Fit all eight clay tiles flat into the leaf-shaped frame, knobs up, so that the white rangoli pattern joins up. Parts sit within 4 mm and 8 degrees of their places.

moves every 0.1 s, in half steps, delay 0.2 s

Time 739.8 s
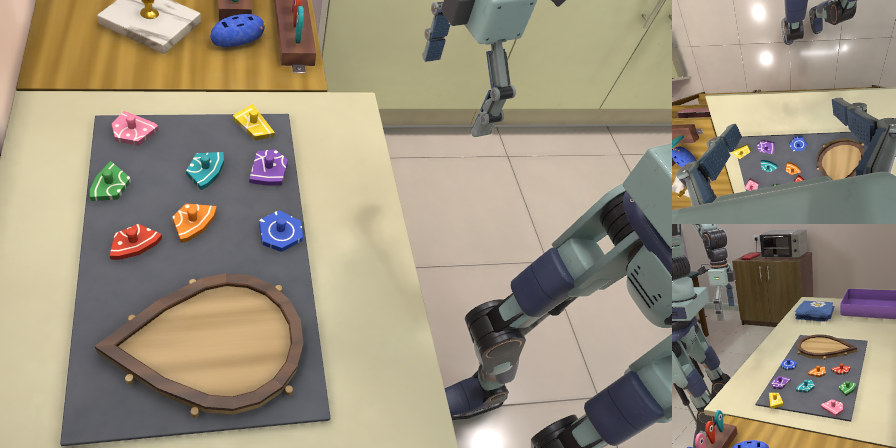C552 R557642415499600500535500406138e625522390

hold
B504498500
B513492500
B525484500
B536477501
B545472501
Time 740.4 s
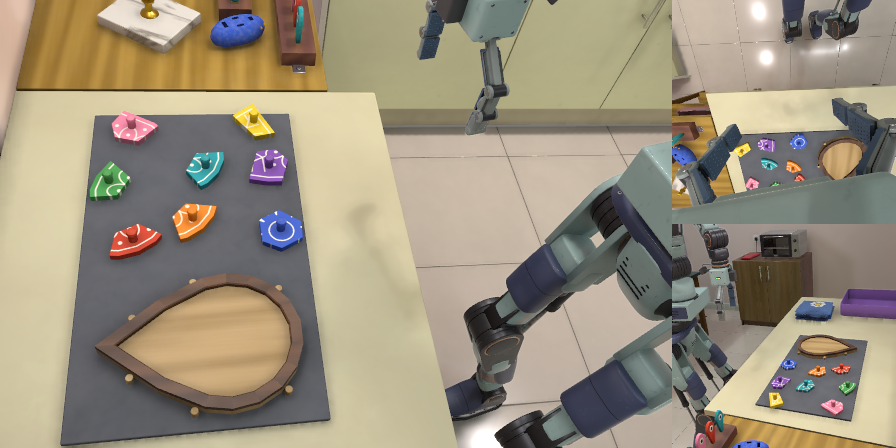C552 R553641416499600500535501406138e623522390

B549470501
B549469500
B547471500
B539475501
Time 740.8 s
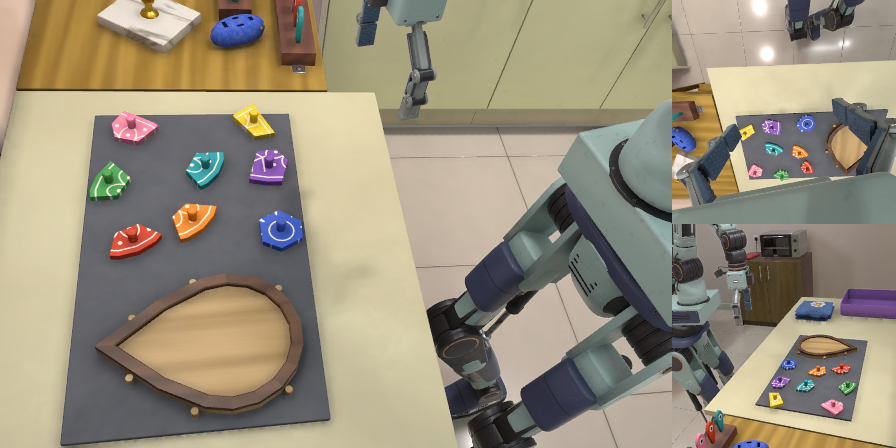C552 R530642421499600500536500407138e602522394

B530481501
B518489500
hold
hold
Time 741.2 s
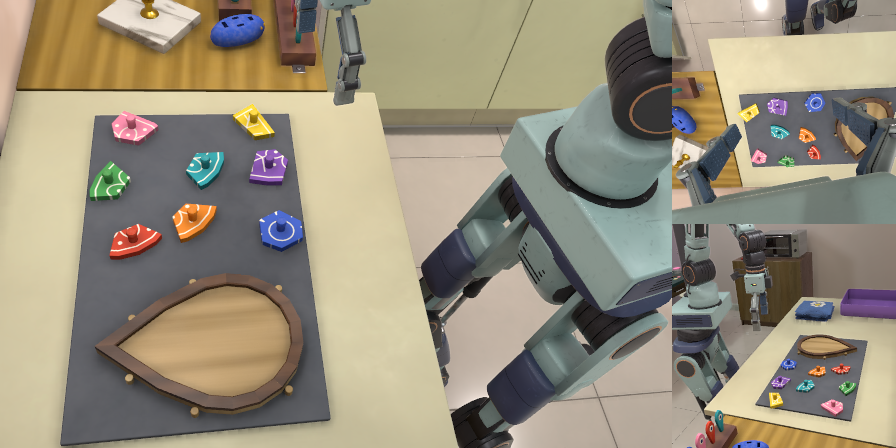C552 R511642424500600500536500407138e581522399

hold
hold
hold
hold
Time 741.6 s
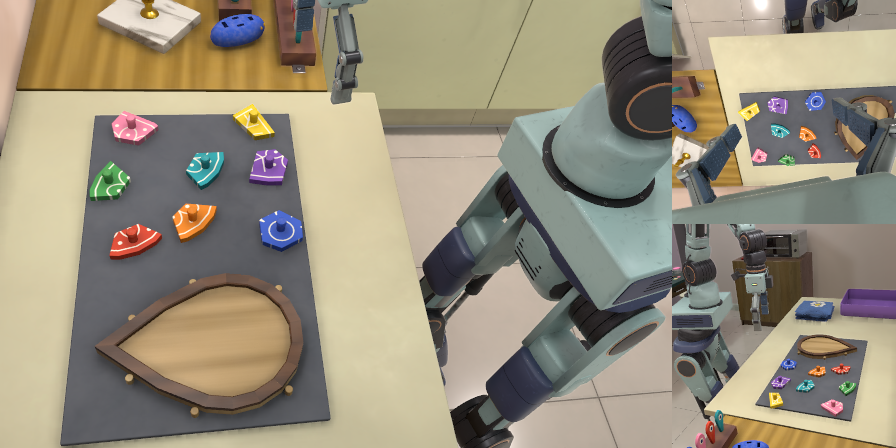C552 R511641424499600500536500407138e579522399

R495506509500508500460
R484514519500516500460
R471534534500530500460
R460554548500544500460
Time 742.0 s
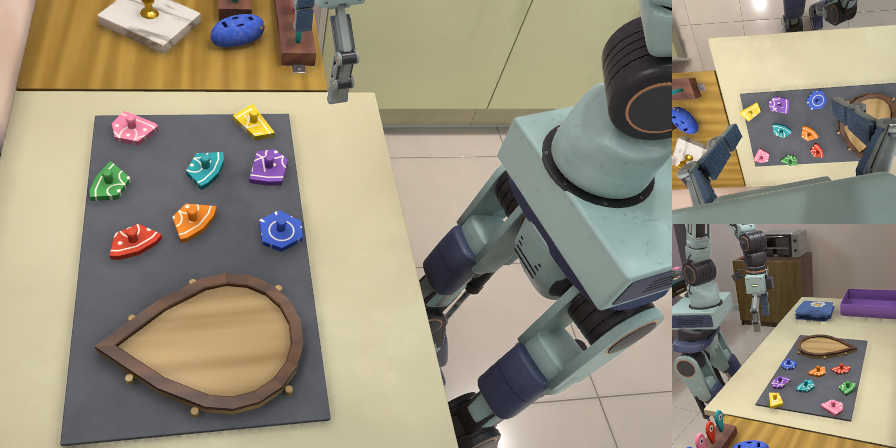C552 R510642426499600500532500405134e579523399

R452572560500552500460
R448580564500556500460
R447582566502558501460
R448582564501558503460
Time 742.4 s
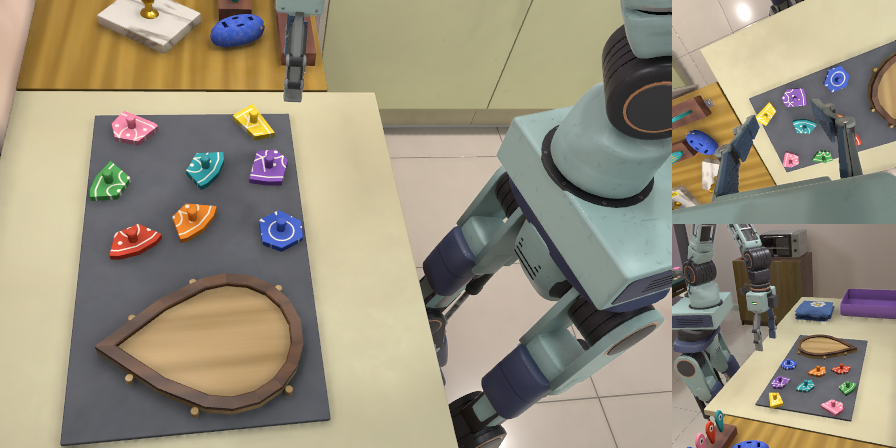C552 R501655436500600500499500400080e564529403

R453580558501552503472
R462574547501542503500
R474554531502528501500
R486532515502514501500
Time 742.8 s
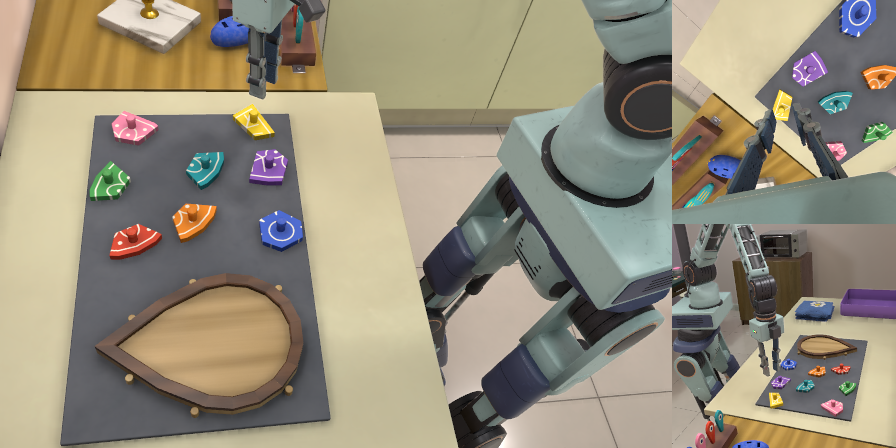C552 R490673449500600499459499409031e545543410

R495514504
hold
R500500500
hold
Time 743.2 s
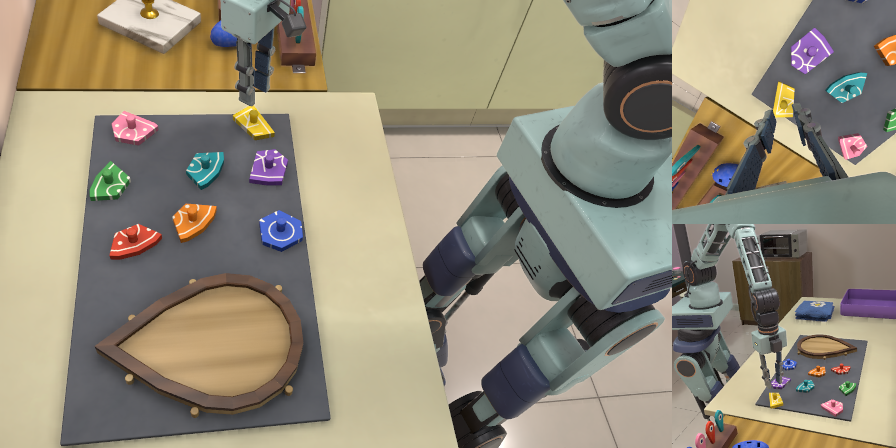C552 R488679453500600500450500413031e538550413

R500502500
R500504500
R500510500
R500524500
R499536502
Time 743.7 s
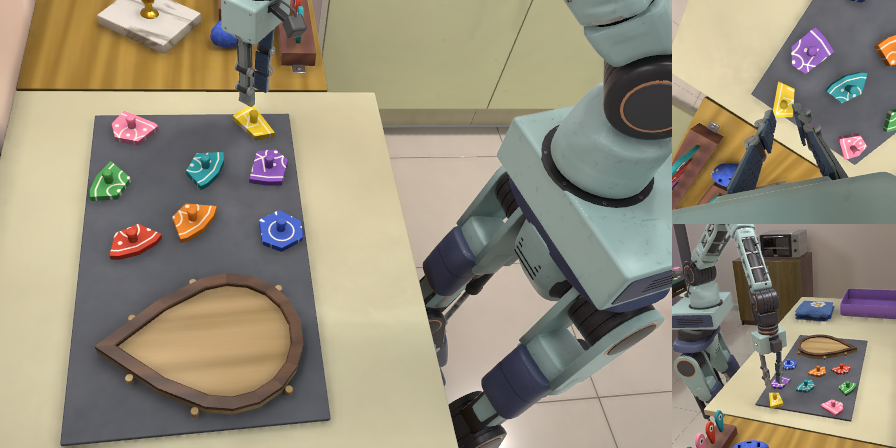C552 R488680453500600500451500413031e538550413

R499534502
R500524500501500503500
R500518500
R502518501
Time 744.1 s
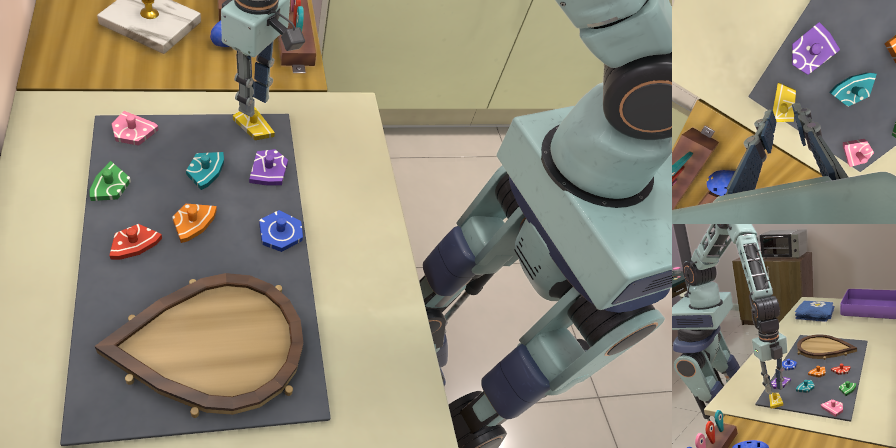C552 R487686453500600500451500413031e536554415

R500524500
R500524500
R500518500
R500510500500500500469
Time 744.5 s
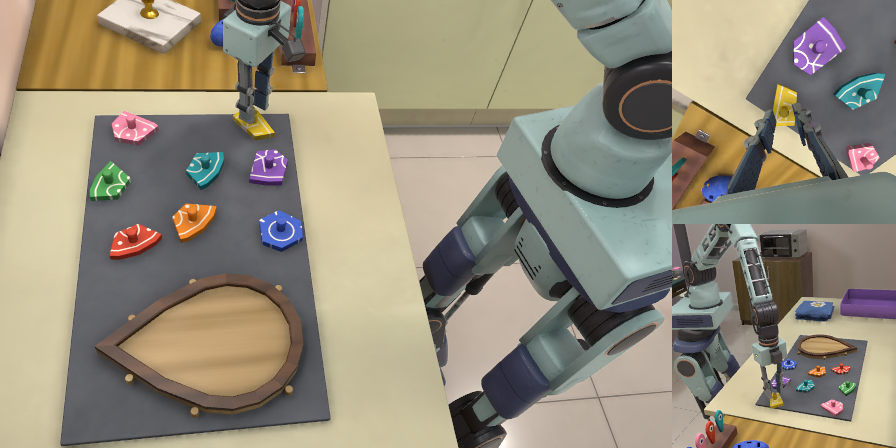C552 R487690453499600500451499413031e535556416

R500504500
R500502500
hold
hold
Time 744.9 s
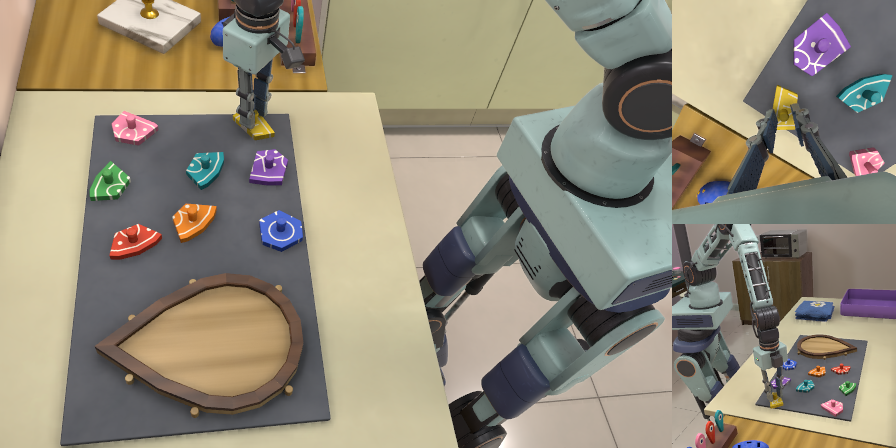C552 R487693453499600500451499413021e534558417

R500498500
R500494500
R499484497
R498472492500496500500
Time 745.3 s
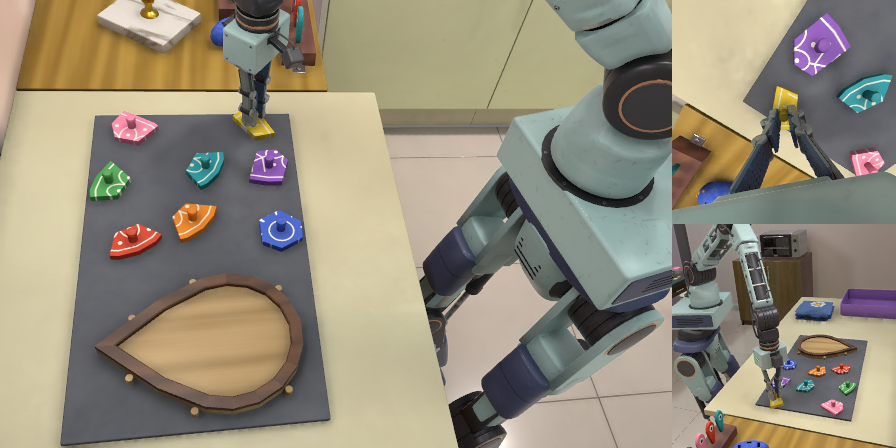C552 R487693453499600500451499413014e534558417

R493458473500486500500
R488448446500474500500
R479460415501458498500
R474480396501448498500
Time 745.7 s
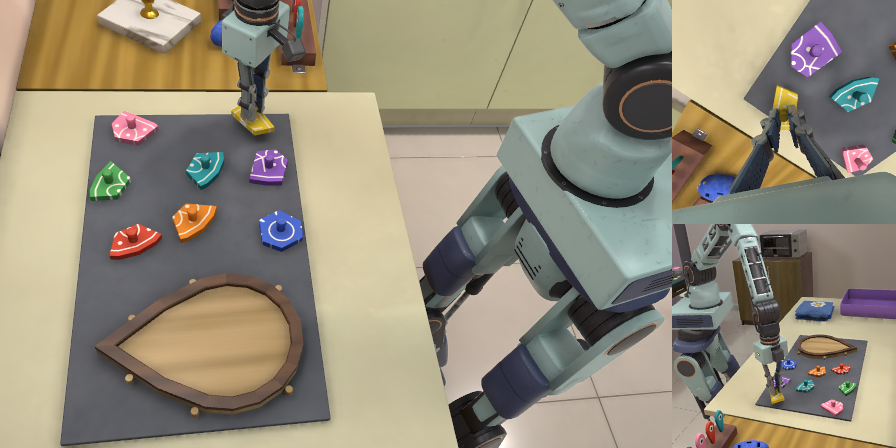C552 R487687450498600500455499411015e536553414

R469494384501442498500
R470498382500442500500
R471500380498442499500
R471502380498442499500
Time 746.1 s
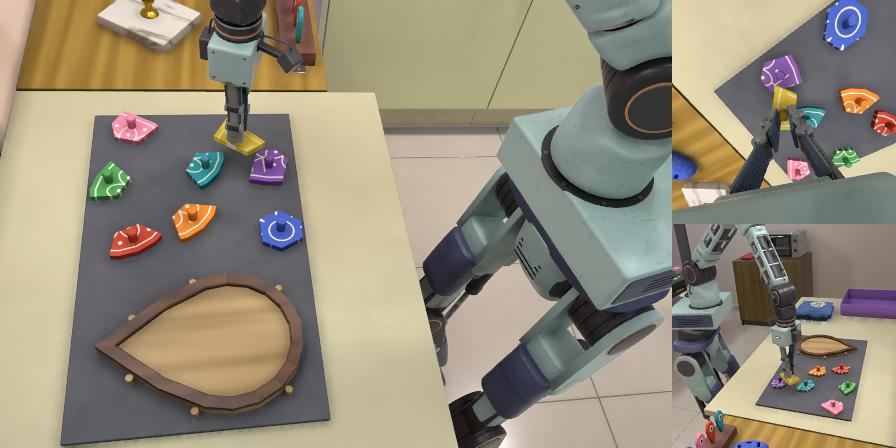C552 R482682429499600501490500401015e538548404

R470500382499442502500
R470500382499442502500
R469500384500442500500
R469500381500440500500
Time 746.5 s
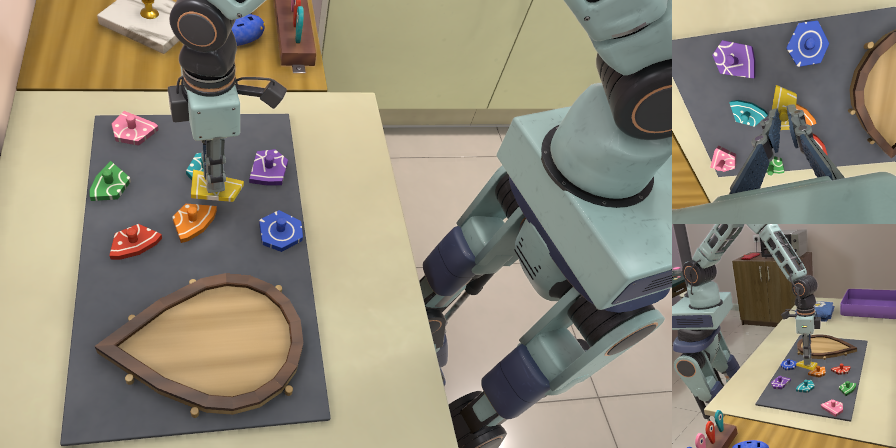C552 R476682402499600500534500406014e537549394

R472500383499442502500
R471500380499442502500
R470500382500442500500
R472504390500446500500
